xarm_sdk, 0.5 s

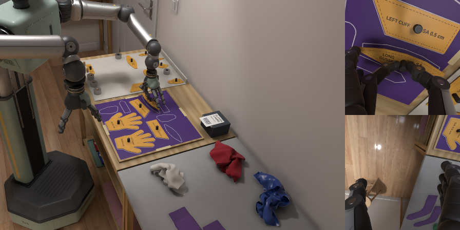R 491 -302 339, -1 0 -100, 50 87 0, 126, tips 0 -75 145, 23 74 147, 0 74 147, -23 74 147. L 553 317 57, 4 -3 -100, -93 36 -4, 8, tips 0 15 145, 23 -78 145, 0 -11 146, -23 -81 144. Base. Camera 1064 -1123 1197, -19 75 -63, 94 32 10
right.set_servo_cartesian([490.9, -301.5, 339.1, -179.9, -0.4, 150.1])
right.set_gripper_position(850)
right.move_thumb(0.0, -75.3, 145.1)
right.move_index(23.0, 73.6, 146.7)
right.move_middle(0.0, 73.6, 146.7)
right.move_ring(-23.0, 73.6, 146.7)
left.set_servo_cartesian([553.2, 317.0, 57.0, -177.4, -0.8, -111.4])
left.set_gripper_position(52)
left.move_thumb(0.0, 14.9, 144.6)
left.move_index(23.0, -78.2, 145.2)
left.move_middle(0.0, -10.6, 146.4)
left.move_ring(-23.0, -80.5, 144.3)
base.move(0.0, 0.0, 0.0)

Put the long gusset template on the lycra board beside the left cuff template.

right.set_servo_cartesian([490.9, -301.7, 339.0, -179.9, -0.4, 150.1])
left.set_servo_cartesian([554.3, 319.0, 36.7, -177.5, -0.8, -111.4])
left.set_gripper_position(0)
left.move_thumb(0.0, 1.4, 139.0)
left.move_index(23.0, -78.1, 145.2)
left.move_middle(0.0, 8.5, 137.3)
left.move_ring(-23.0, -80.9, 144.2)
base.move(-0.1, -0.1, 0.0)
